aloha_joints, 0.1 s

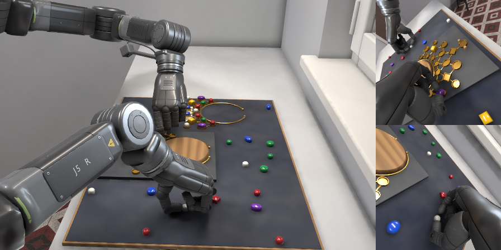R joints 80 47 -78 111 50 -65 48, 536 -141 7, 0 0 -100, 94 34 0, 6, tips 18 32 106, 18 63 108, 7 43 74, -10 40 66, -22 39 59. L joints 76 46 -68 102 97 -68 -40, 470 113 20, 1 0 -100, -1 100 0, 1, tips 18 -35 107, 18 -58 108, 6 -45 63, -10 -43 55, -22 -42 51. Torso joints 183. Base. Camera 556 -702 491, -3 88 -48, 100 4 1
[1.318, 0.795, -1.193, 1.782, 1.698, -1.183, -0.699, 0.01, 0.018, -0.035, 0.107, 0.018, -0.058, 0.108, 0.006, -0.045, 0.063, -0.010, -0.043, 0.055, -0.022, -0.042, 0.051, 1.388, 0.818, -1.366, 1.931, 0.868, -1.140, 0.833, 0.07, 0.018, 0.032, 0.106, 0.018, 0.063, 0.108, 0.007, 0.043, 0.074, -0.010, 0.040, 0.066, -0.022, 0.039, 0.059, 0.183, 0.000, 0.000, 0.000]

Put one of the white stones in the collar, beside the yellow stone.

[1.318, 0.795, -1.193, 1.781, 1.698, -1.184, -0.699, 0.00, 0.018, -0.038, 0.105, 0.019, -0.056, 0.107, 0.006, -0.045, 0.064, -0.010, -0.043, 0.057, -0.021, -0.042, 0.052, 1.388, 0.817, -1.367, 1.931, 0.867, -1.140, 0.834, 0.05, 0.018, 0.034, 0.106, 0.018, 0.060, 0.108, 0.007, 0.043, 0.073, -0.010, 0.040, 0.066, -0.021, 0.039, 0.059, 0.183, 0.000, 0.000, 0.000]
